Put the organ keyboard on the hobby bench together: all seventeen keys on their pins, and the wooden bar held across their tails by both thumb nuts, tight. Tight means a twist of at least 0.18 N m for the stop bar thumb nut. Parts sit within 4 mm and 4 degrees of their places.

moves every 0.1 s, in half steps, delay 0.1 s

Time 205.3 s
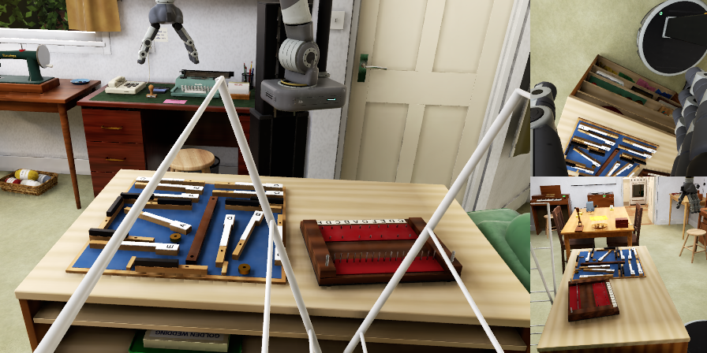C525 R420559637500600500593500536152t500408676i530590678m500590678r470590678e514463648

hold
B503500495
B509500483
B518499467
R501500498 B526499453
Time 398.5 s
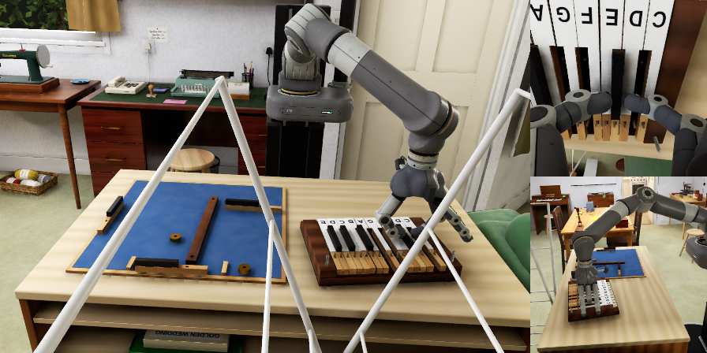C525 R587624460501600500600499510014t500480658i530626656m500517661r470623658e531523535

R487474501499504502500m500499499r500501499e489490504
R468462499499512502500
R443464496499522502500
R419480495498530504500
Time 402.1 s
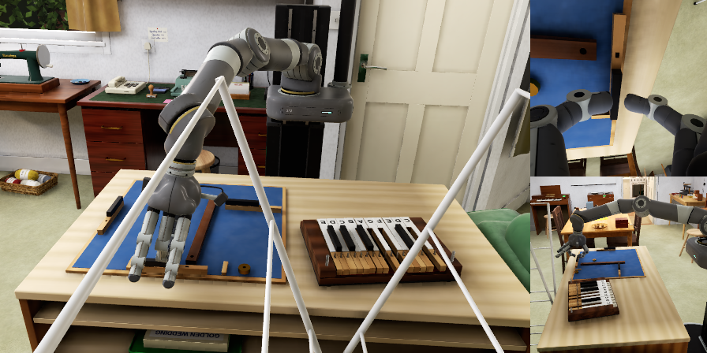C525 R456625436483597485500485401013t500481658i530625657m500517660r470625657e491539541

R502518501
R500512500
R500508500
hold
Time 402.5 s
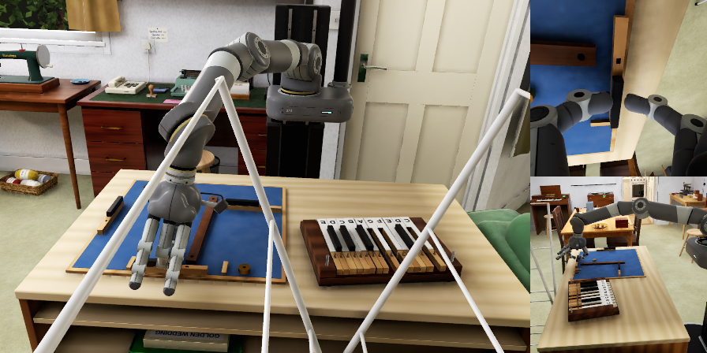C525 R456629436483597485500485401013t500481658i530625657m500517660r470625657e492542540

hold
hold
Rt500505499m500495500
hold
Rt500505500m500495500
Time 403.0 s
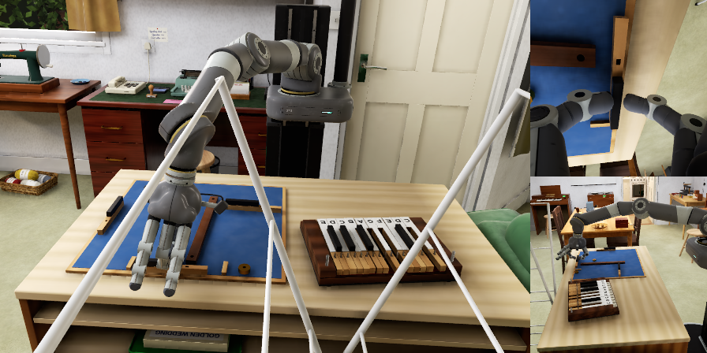C525 R456629436483597485500485401008t500483658i530625657m500514660r470625657e492542540

Rt500504500m500495500
Rt500500499m500498498
Rt500501498i500497503m500494496r500495504
Rt500503496i500493506m500491494r500493506
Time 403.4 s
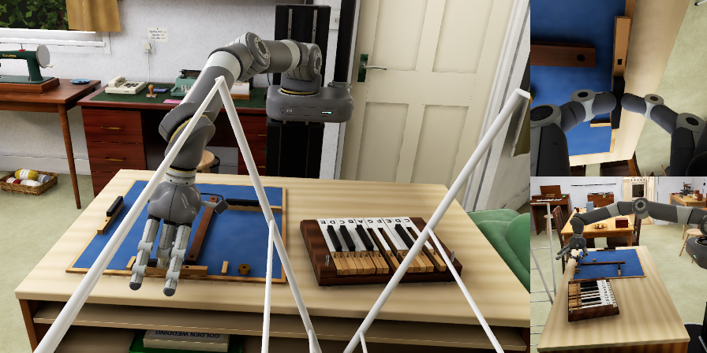C525 R456629436483597485500485401005t500485658i530625657m500513661r470624657e492542540

Rt500504497i500491508r500492506
R500498500t500506497i500492506r500492506
R500494500i500492506m500492496r500492506
R500486500i500492506r500492505
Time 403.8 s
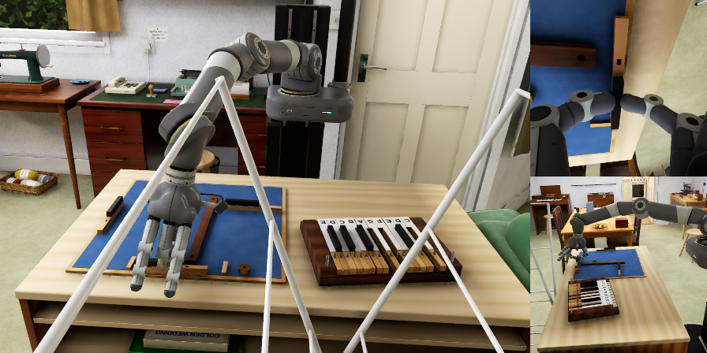C525 R456628436483597485500485401005t500484658i530615665m500512660r470615664e492542540

R500476500i500492505r500492505
R500470500i500493504r500492505
R500468500i500496502r500492505
R499470502i500494503r500492504
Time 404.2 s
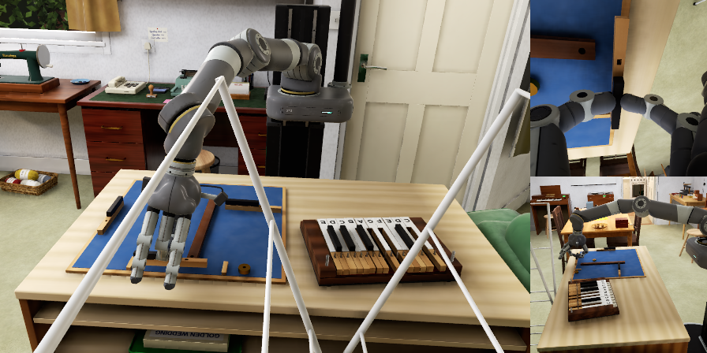C525 R456623436483597485500485401005t500484658i530606671m500512660r470605671e492539541

R500476500i500493504r500491504
R500484500
Ri500495502r500496502
hold
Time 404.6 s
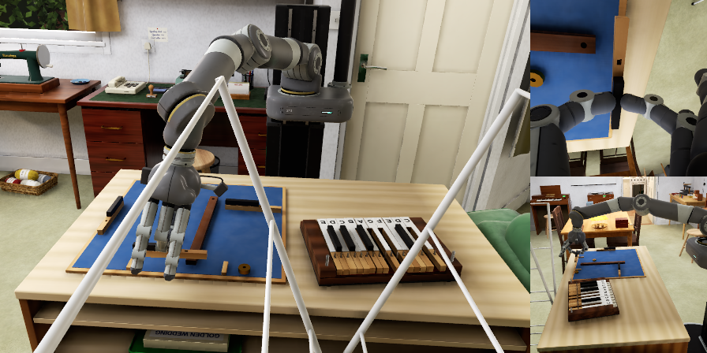C525 R456619436483597485500485401005t500484658i530599675m500512660r470596675e492537541

hold
Ri500506497r500506497
hold
Ri500506497r500506497
Ri500506497r500506497
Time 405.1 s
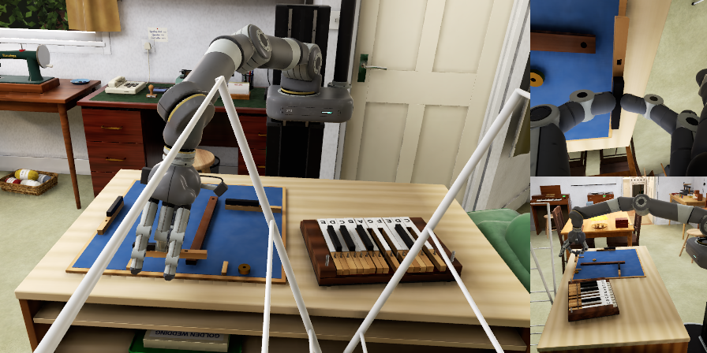C525 R456619436483597485500485401005t500484658i530602673m500512660r470600673e492537541

Ri500506496r500506497
Ri500506496r500506497
Ri500506496r500506496
Ri500506496r500506496
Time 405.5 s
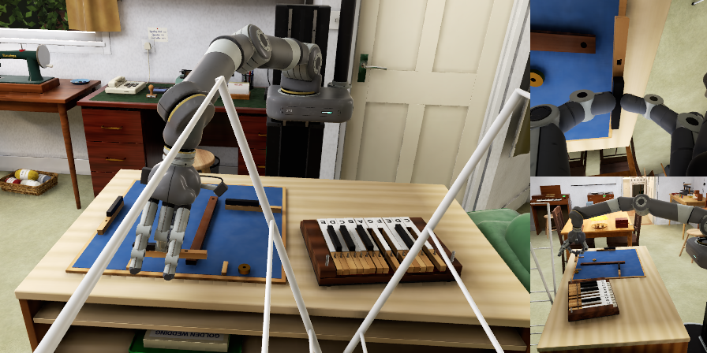C525 R456619436483597485500485401005t500484658i530608669m500512660r470607670e492537541

hold
hold
R505490502500502500500i500512491r500512491e494494504
R516480503500506500500
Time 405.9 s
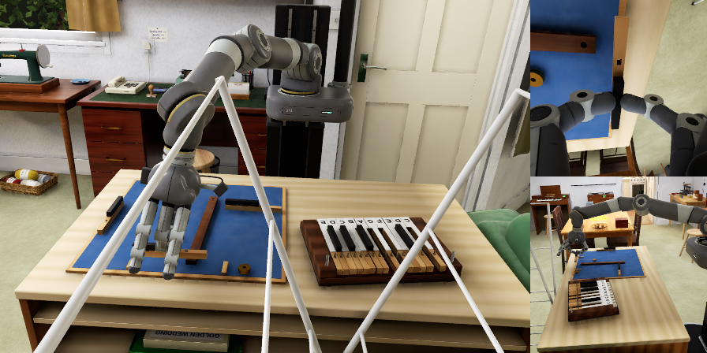C525 R456619436483597485500485401005t500484658i530613666m500512660r470612667e492537541

R538466508500514500500i500511491r500510493
R563460511500522500500r500506495
R586470514501530498500r500504497
R600490516501536498500
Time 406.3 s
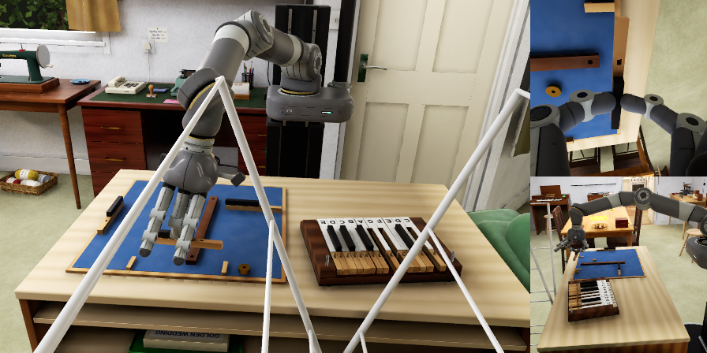C525 R466611438481597487487484402005t500484658i530626656m500512660r470624657e494528543

R608500518503538499500
R610498518503540499500e545476492
R608498518501540498500
R606500517501540498500
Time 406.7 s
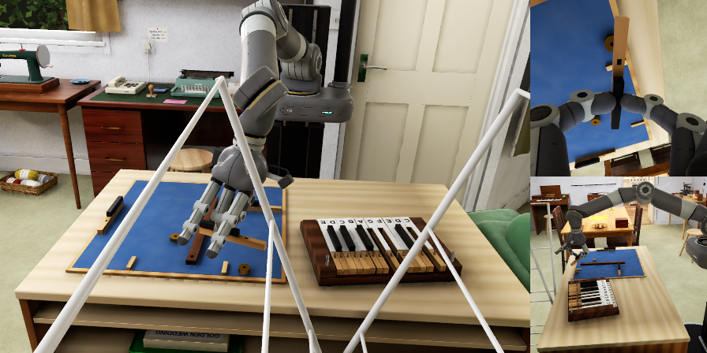C525 R490611442479598493458485410005t500484658i530626655m500512660r470625657e503520542

R607500519503540497500
R610498518503538497500
R608500518503538499500
R606502517503538499500
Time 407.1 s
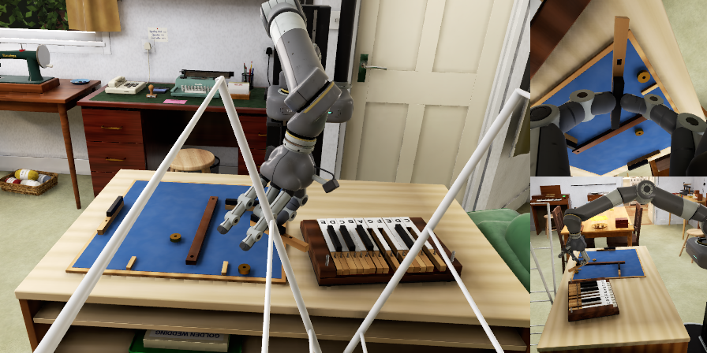C525 R514611446480598501433487427005t500484658i530626655m500512660r470625657e515517540

R606500517501538498500e547508488
R606500517501540498500
R606500519503540497500
R608500518503538497500
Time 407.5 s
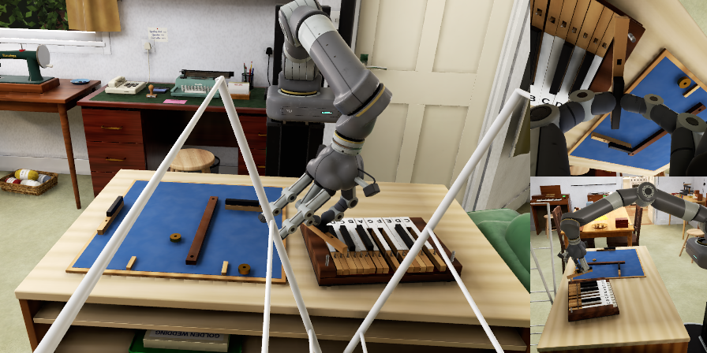C525 R538611450482598508414488451005t500484658i530626655m500512660r470625657e526518538

R606500517503538499500
R602502517503538499500
R589514516503532499500
R571522512501524498500
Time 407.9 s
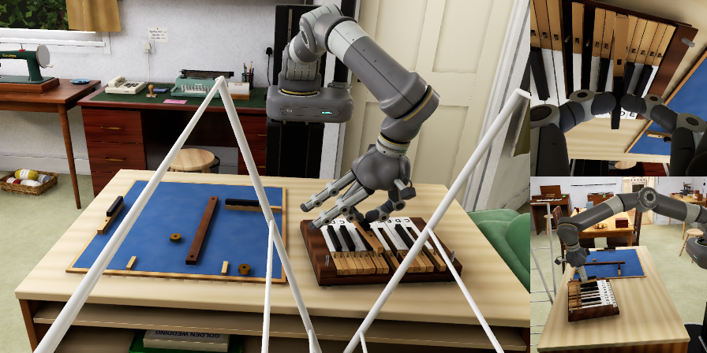C525 R562611454486598515403489478005t500484658i530626655m500512660r470625657e540522535

R544522509501516498500
R521516503501508498500e504516495
R506510501e495510496
hold
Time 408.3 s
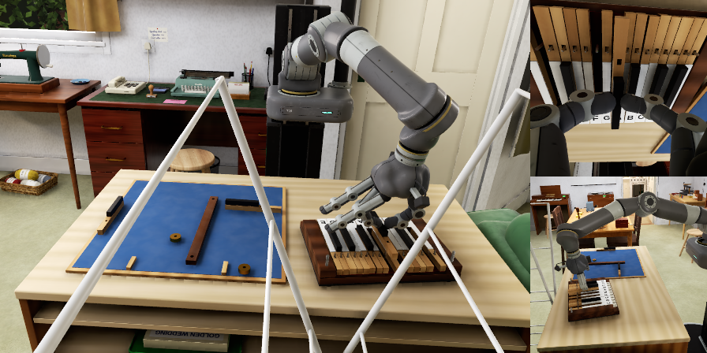C525 R570616455488598517401490489005t500484658i530626655m500512660r470625657e545527534

hold
hold
R500502500
R499506502499500502500
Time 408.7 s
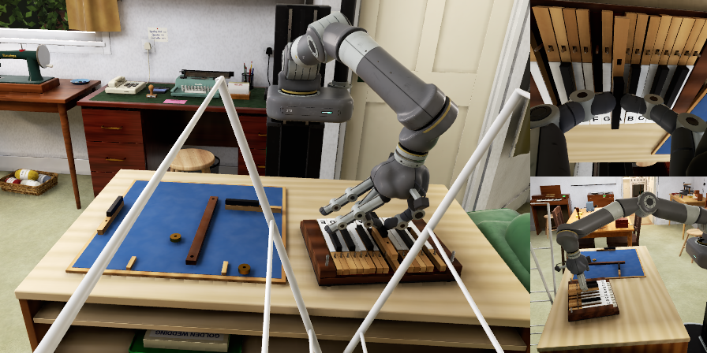C525 R570616455489598517401491488005t500484658i530626655m500512660r470625657e544527534

R501510503
R502514501
R500518500
R498520499
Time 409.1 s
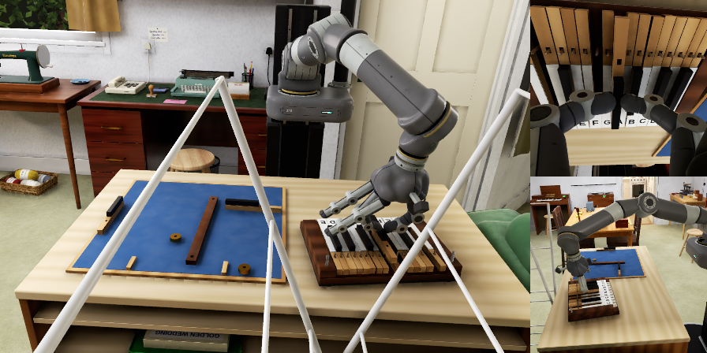C525 R570619455488598516401490488005t500484658i530626655m500512660r470625657e545528534

R500522500
R500520500
R500514500
R500510500
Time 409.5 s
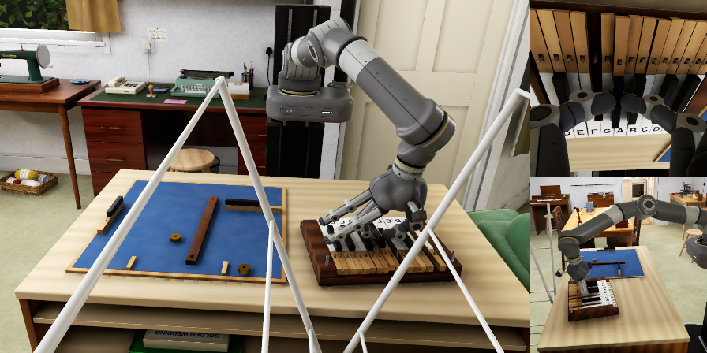C525 R570623455488598517401490488005t500484658i530626655m500512660r470625657e545530533

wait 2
R500500500
hold
Rt500504498m500494497
Rt500501499m500498499r500501499
Rt500499500m500501500r500501500
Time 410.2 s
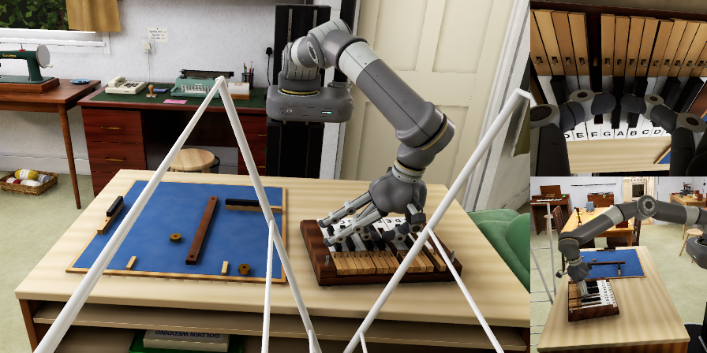C525 R570624455488598516401490488005t500484658i530626655m500512660r470625657e545530533

Rt500498500m500502500r500501500
Rt500496500m500504500
Rt500497500
Ri500499501r500499501
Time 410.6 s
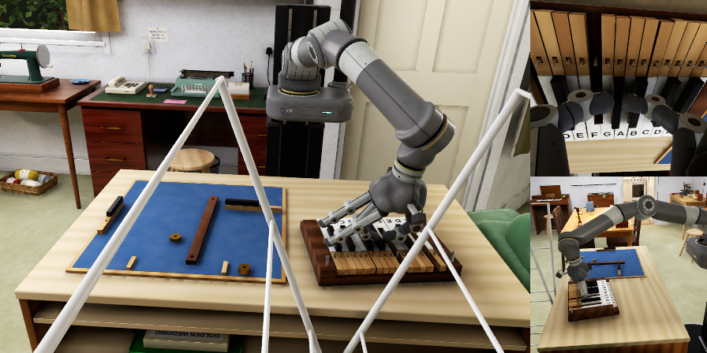C525 R570624455488598516401490488010t500482658i530626655m500515660r470626656e545530533

hold
Rm500501500
R497492501m500501500
R495480502500498500500
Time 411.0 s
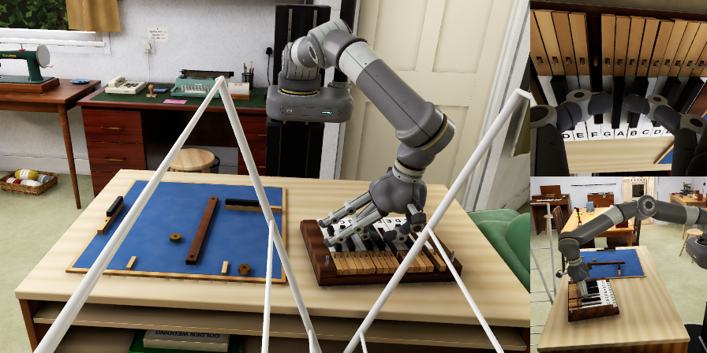C525 R570624455488598516401490488012t500481658i530626656m500516660r470625657e545530533

R484468511500490500500
R468462523501482498500
R445472539500470496500
R427486551501460494500e417424533
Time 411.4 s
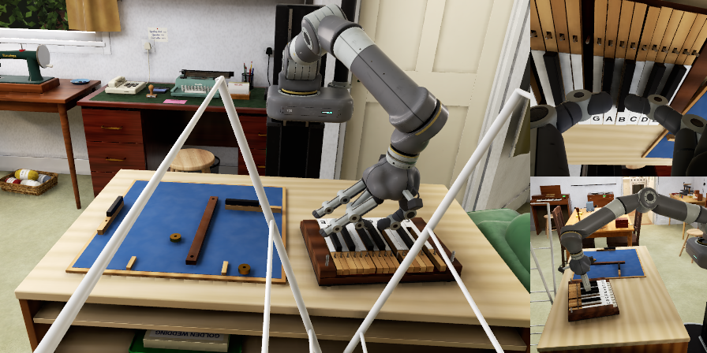C525 R565618459487598515403491478013t500481658i530625656m500517660r470625657e541522535

R415496558501454494500i500499501
R411498561501450494500
R412498564501448492500
R411500563500450491500
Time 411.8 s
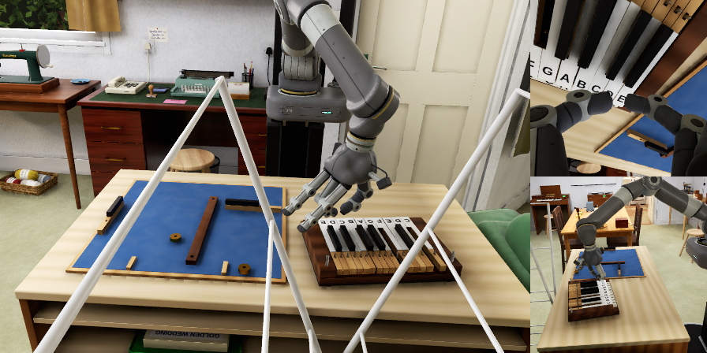C525 R546617472487599510417495444013t500481658i530625657m500517660r470625657e522505545

R409500562499452493500e420452561
R408500564499450493500
R409500562497450492500
R411500563497452492500
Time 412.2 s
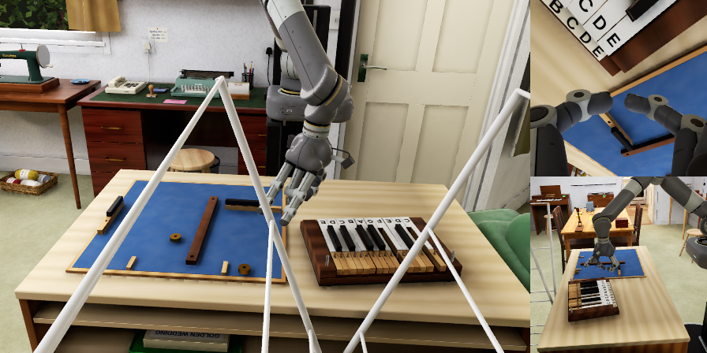C525 R526617486491600503445497416013t500481658i530625657m500517660r470625657e505494558

R411500563497452492500e433474573
R412504559495452491500e430482574
R423516551494458493500e438494560
R439528543496468494500
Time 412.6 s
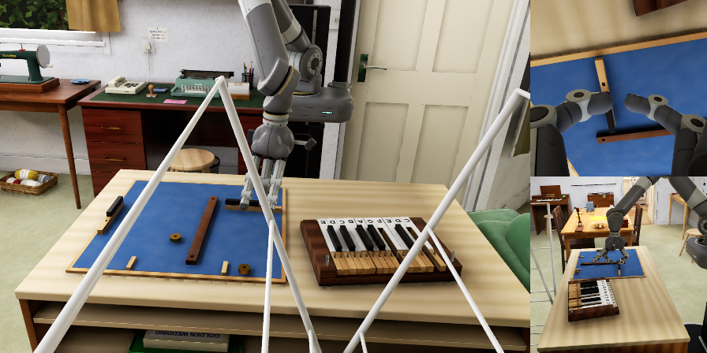C525 R507617499497600496479496402013t500481658i530625657m500517660r470625657e490488575

R464526526500480496500
R482518512501490498500
R494510504
hold
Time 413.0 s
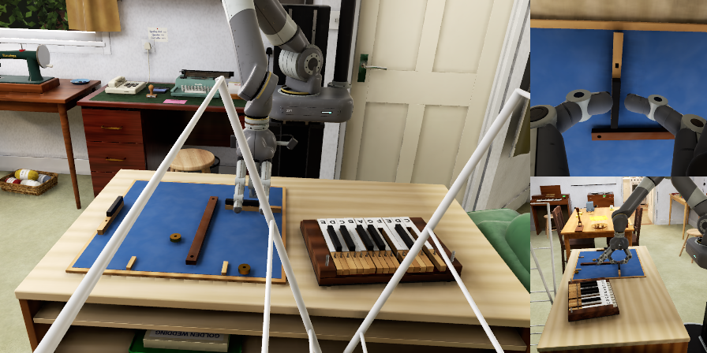C525 R500622504500600495493495400013t500481658i530625657m500517660r470625657e482489581

hold
hold
R500508500
R500516500
R500520500
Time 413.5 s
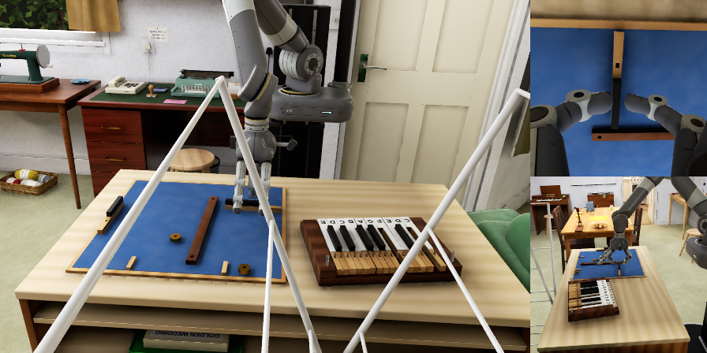C525 R500623504500600495493495400013t500481658i530625657m500517660r470625657e482490580

R501518498
R500516500
R500512500
R500506500
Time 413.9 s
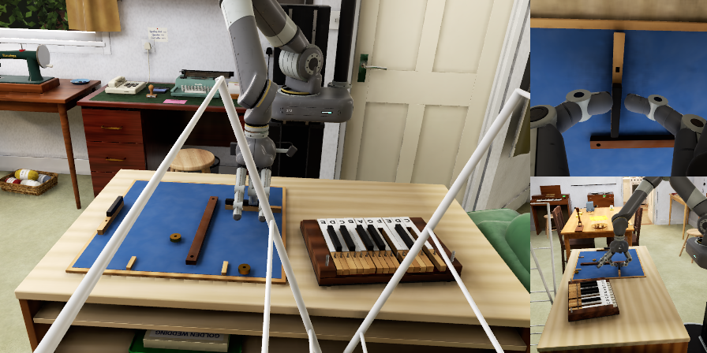C525 R500627504500600495493495400013t500481658i530625657m500517660r470625657e482492578

R500502500
R500502500
hold
hold
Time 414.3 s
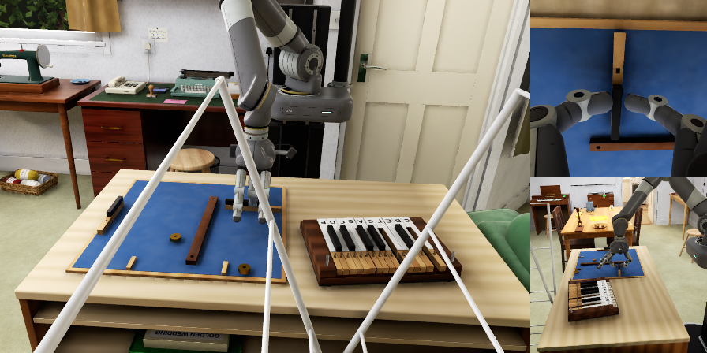C525 R500628504500600495493495400013t500481658i530625657m500517660r470625657e481492578

hold
Rt500505500m500495500
hold
Rm500495500
Rt500504500m500495500
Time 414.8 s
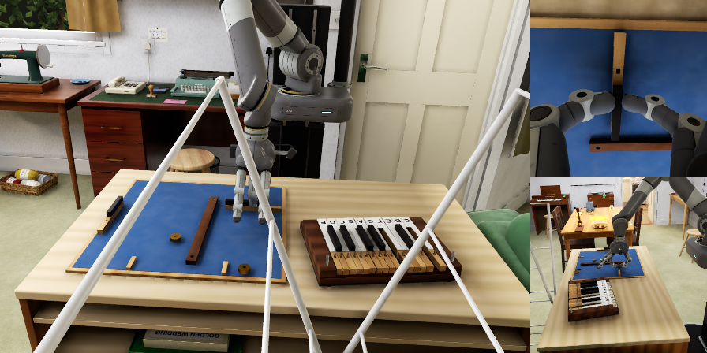C525 R500628504500600495493495400006t500484658i530625657m500513660r470625657e481492578

Rt500500499m500498499
Rt500501498i500498502m500495497r500498502
Rt500504497i500494505m500492495r500494506
Rt500505497i500491508m500492495r500490508
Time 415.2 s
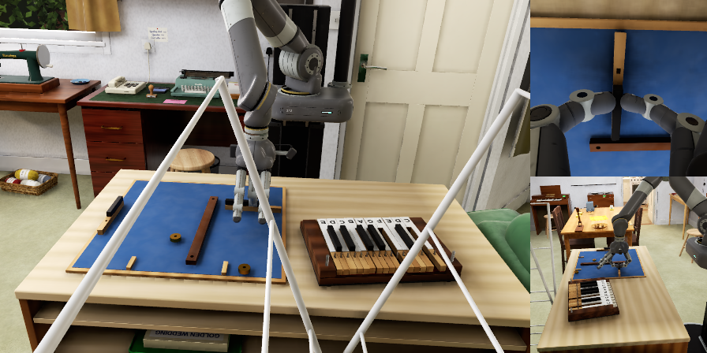C525 R500628504500600495493495400005t500484658i530624658m500512660r470624658e481492578

R500496500t500506497i500492507m500491495
R500494500i500492506r500492506
R500486500i500492506r500492505
R500478500r500492505
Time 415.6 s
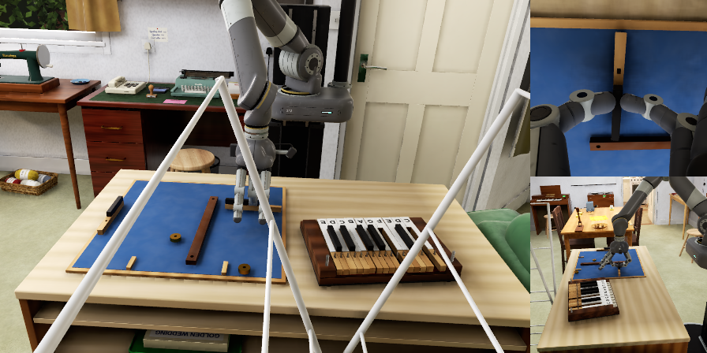C525 R500628504500600495493495400005t500484658i530612668m500512660r470613666e482492578

R500470500r500492505
R499468502i500499500r500492505
R500470500r500492505
R500476500
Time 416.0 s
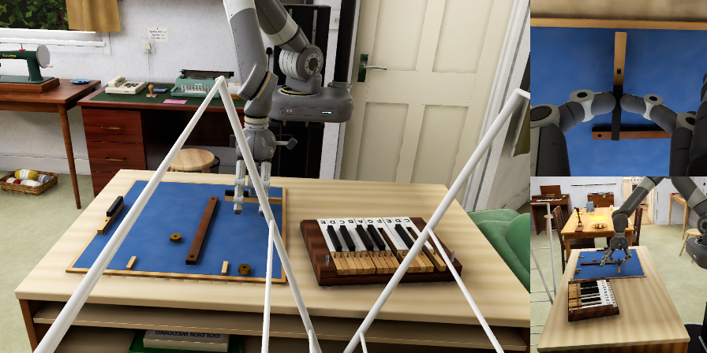C525 R500621504500600495493495400005t500484658i530607671m500512660r470603673e483489581

R500486500i500495503r500496502
R500494500i500493504
hold
Rr500498500
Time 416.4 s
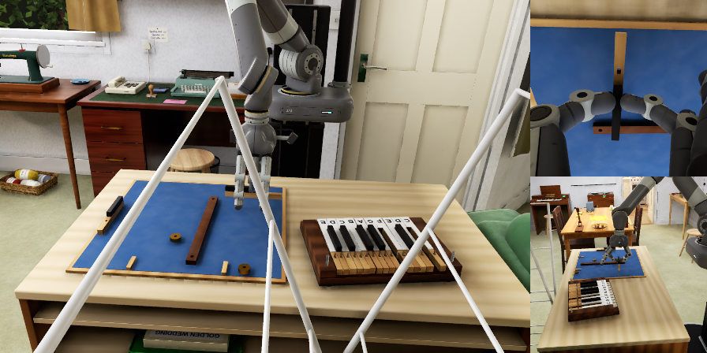C525 R500618504500600495493495400005t500484658i530602673m500512660r470598675e484487582

Ri500497501
Ri500506497r500506497
Ri500506497r500506497
Ri500506497r500506497
Ri500506496r500506497
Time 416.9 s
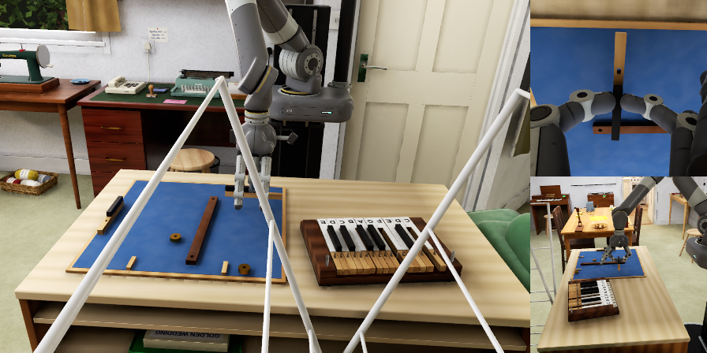C525 R500618504500600495493495400005t500484658i530605672m500512660r470601673e484487582

Ri500506496r500506497
Ri500506496r500506496
Ri500506496r500506496
Ri500505496r500506496
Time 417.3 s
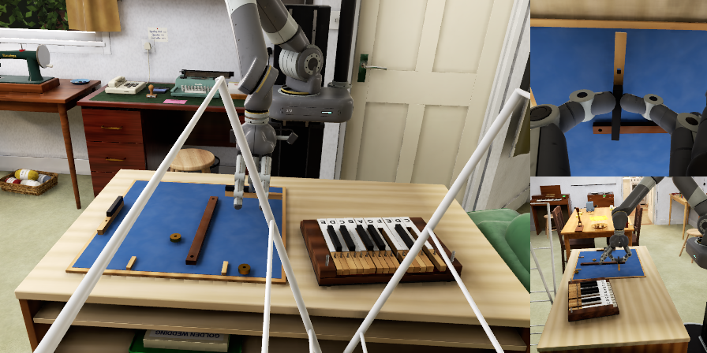C525 R500618504500600495493495400005t500484658i530612667m500512660r470608669e484487582

hold
hold
R505492498499502502500i500506495r500514489
R511482494500506500500i500506495
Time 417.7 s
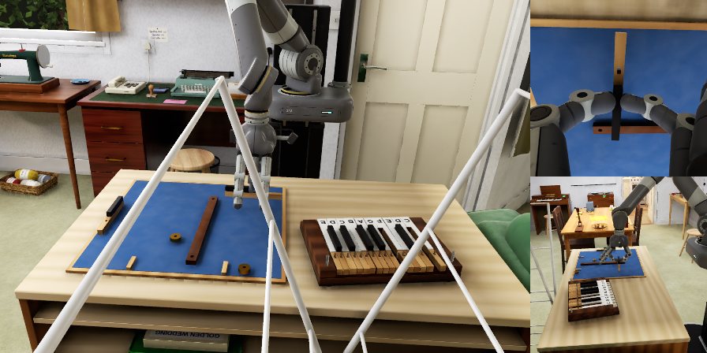C525 R500618504500600495492495400005t500484658i530611668m500512660r470613666e484487582

R531470485500512500500e514492498
R548464475500520500500i500506495
R568472465500530500500
R585486457501536498500
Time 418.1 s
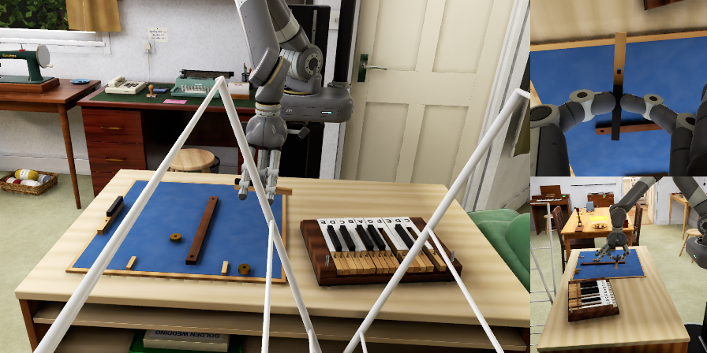C525 R508612500499600495480495402005t500484658i530613667m500512660r470626656e488485582

R591496453501536498500
R591500453500536500500e546516446
R591500453500538500500e545518448
R593500454499538497500e550520448
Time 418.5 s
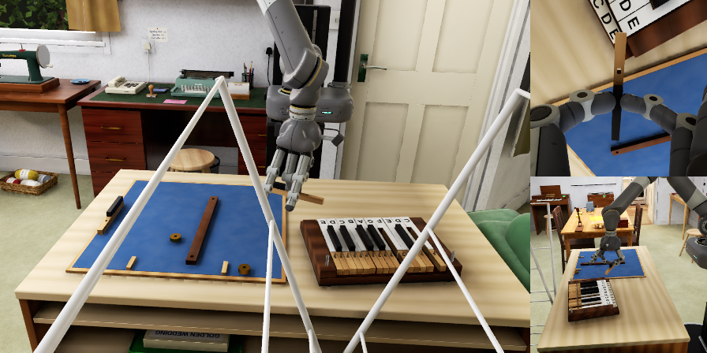C525 R528611489498600496453496412005t500484658i530614666m500512660r470626656e498486571

R593500454498538499500e552520451
R593500454500538500500
R591498453501538498500
R591500453499538497500
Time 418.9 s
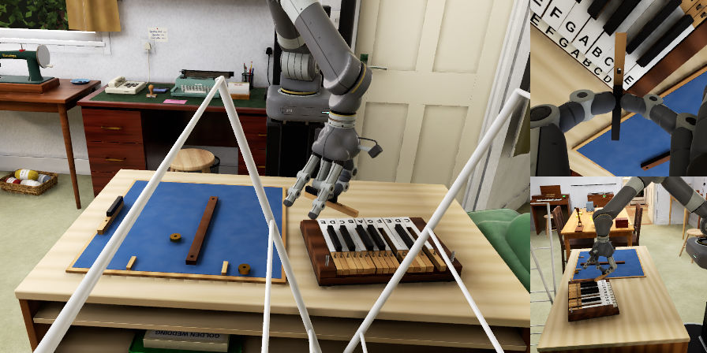C525 R549611479498600497429496430005t500484658i530614666m500512660r470626656e510492559

R591500453498538499500
R591498453500538500500
R591500453500538500500e564544459
R591500453500536500500
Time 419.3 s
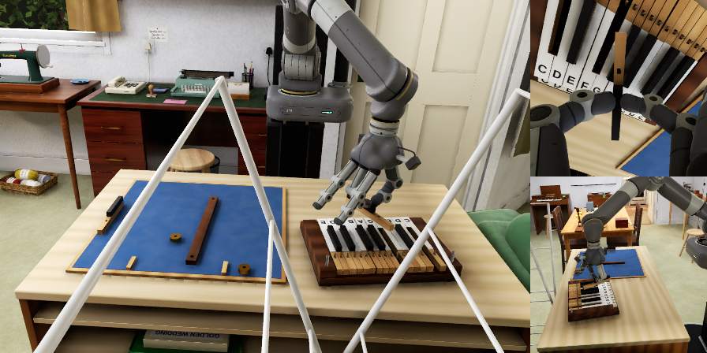C525 R569611468498600499411497455005t500484658i530614666m500512660r470626656e525499549

R588500454499536497500
R588502456499536497500
R573514465500530500500
R554524472500522500500
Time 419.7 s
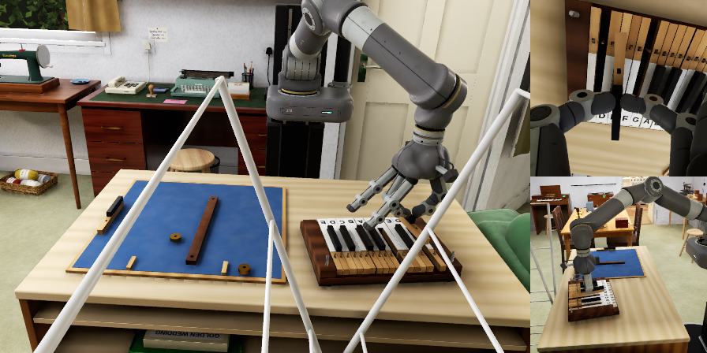C525 R589611458498600500402498481005t500484658i530614666m500512660r470626656e541511541

R532522482498514499500
R515516491
R503506497498502499500
hold
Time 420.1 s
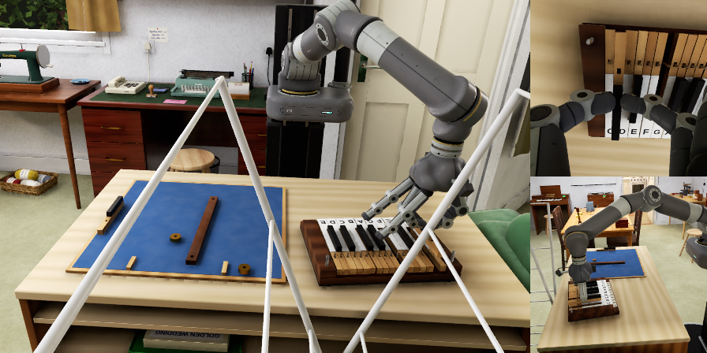C525 R595616455498600500401498490005t500484658i530614666m500512660r470626656e549519537

hold
hold
Ri500501500
Ri500494504
Ri500492505
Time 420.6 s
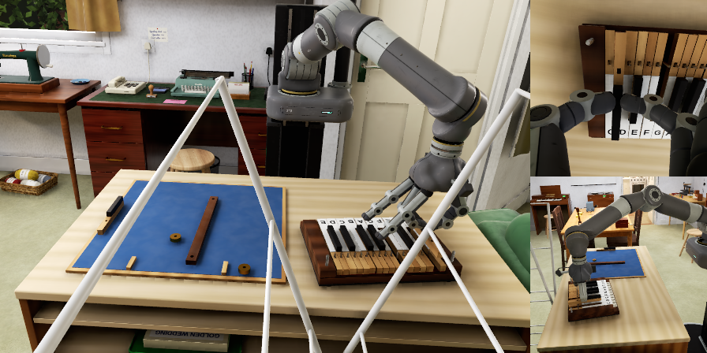C525 R595616455498600500400498490005t500484658i530614666m500512660r470626656e549519538

Ri500488507
Ri500489506
Ri500490505
Ri500491504
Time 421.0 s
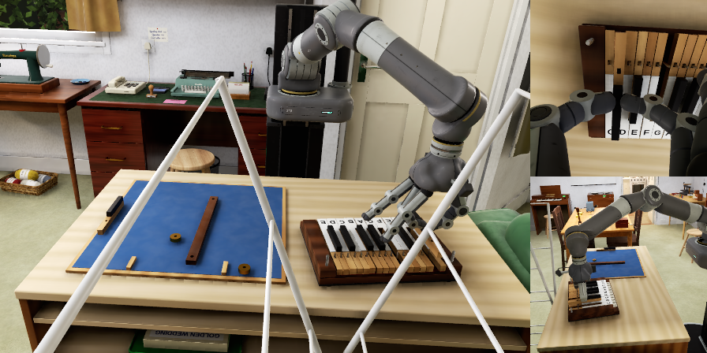C525 R595616455498600500400498490005t500484658i530600674m500512660r470626656e549519538

hold
hold
Ri500516491
Ri500516491
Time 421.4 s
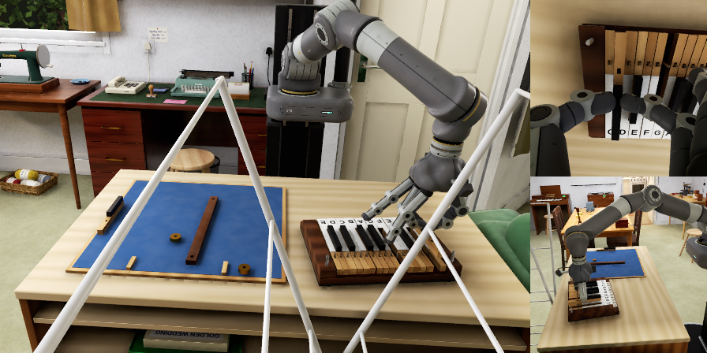C525 R595616455498600500400498490005t500484658i530594677m500512660r470626656e549519538

Ri500516491
R500500500i500515490
Ri500515489
Ri500513489
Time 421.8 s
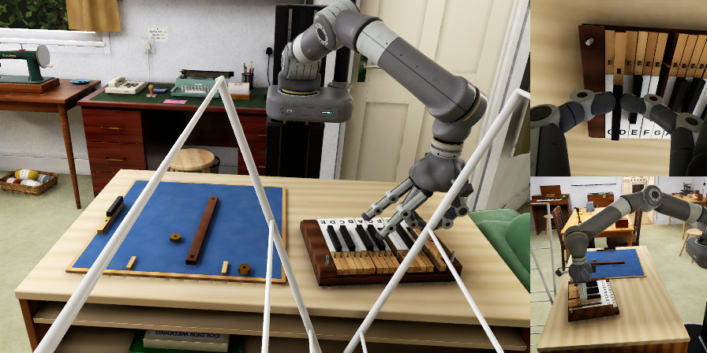C525 R595616455498600500400498490005t500484658i530616664m500512660r470626656e549519537

hold
hold
hold
R498502499501500498500
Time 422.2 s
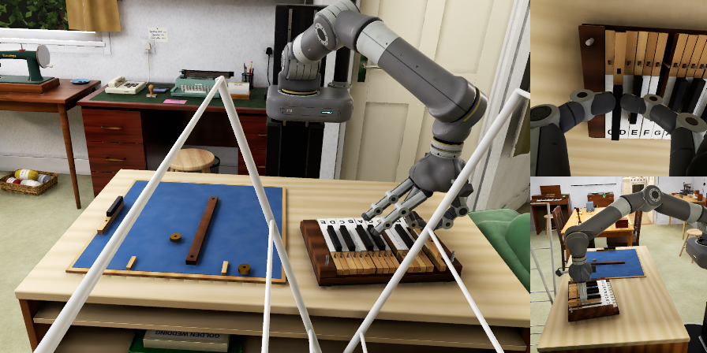C525 R595616455498600500400498490005t500484658i530626656m500512660r470626656e549519537

R497506501500500496500
R497510501
R498514499
R502520501
